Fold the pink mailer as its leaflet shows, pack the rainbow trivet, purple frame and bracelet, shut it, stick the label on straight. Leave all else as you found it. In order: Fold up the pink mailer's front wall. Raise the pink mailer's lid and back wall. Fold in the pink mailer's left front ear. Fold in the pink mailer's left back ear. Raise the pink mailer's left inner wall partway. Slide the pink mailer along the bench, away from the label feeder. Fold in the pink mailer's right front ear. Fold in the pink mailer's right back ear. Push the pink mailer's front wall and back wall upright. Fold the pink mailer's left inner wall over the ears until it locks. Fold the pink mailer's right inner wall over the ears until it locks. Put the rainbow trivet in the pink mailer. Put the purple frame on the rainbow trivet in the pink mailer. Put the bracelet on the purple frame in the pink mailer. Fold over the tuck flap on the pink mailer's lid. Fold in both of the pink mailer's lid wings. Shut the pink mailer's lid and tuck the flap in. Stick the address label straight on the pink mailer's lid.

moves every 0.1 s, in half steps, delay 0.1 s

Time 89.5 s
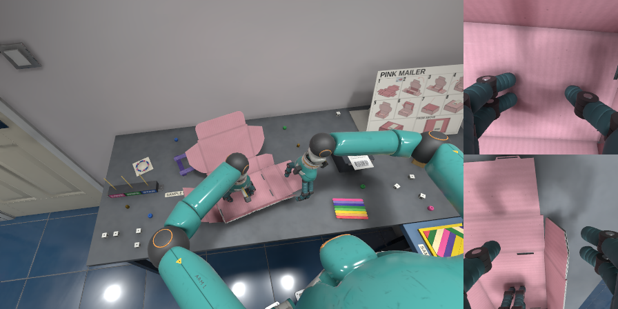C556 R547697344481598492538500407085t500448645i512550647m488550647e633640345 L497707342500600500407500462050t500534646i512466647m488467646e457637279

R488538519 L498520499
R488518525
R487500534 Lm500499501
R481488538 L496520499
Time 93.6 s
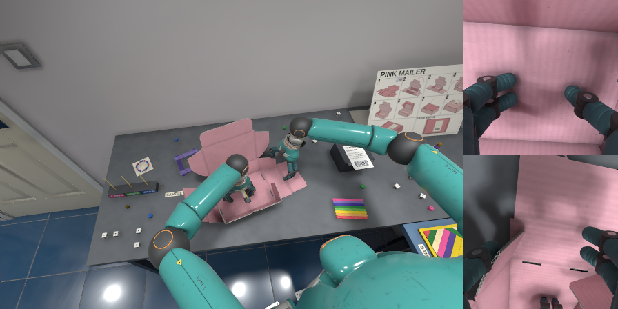C556 R536700366481598493558505419086t500448645i512551646m488550647e619637346 L497707342501600501407501462050t500534645i512467646m488467646e457637279

R465486457493506506500
R457494462494506510500 Lm500495502
R452504469493502512500
R447514477493500512500
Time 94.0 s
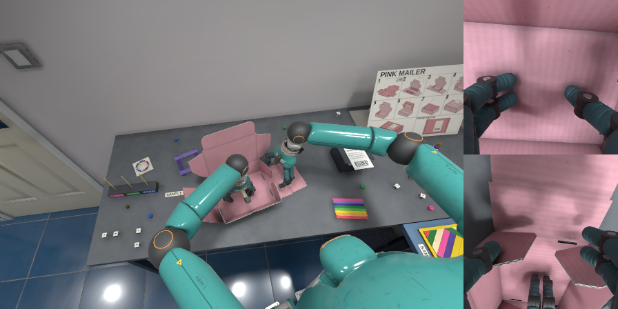C556 R529697356475596490554505416085t500448645i512551646m488550647e616639345 L497707342501600501407501462050t500534645i512467646m488467646e457637279

R440524488496500511500 Lm500494502
R442530499497500507500
R455530511499500504500t500500501
R471522514 Li500499501
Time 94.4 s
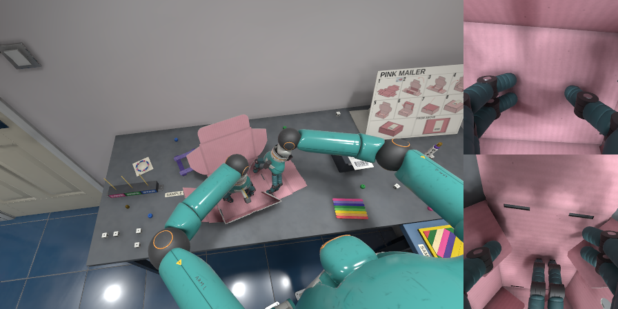C556 R517701354469594487554506416085t500449645i512551646m488551647e607643342 L497707342501600501407501462050t500534645i512467647m488467647e457637279

R485514511
R495508507t500499500
Lt500499501
hold
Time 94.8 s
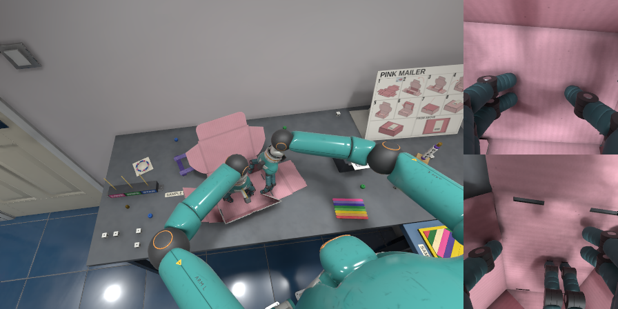C556 R514704355469594487554506416084t500450646i512551646m488551647e604643341 L497707342501600501407501462050t500534645i512467647m488467647e457637279

Rt500498499
R499502504 Lm500494501
hold
hold
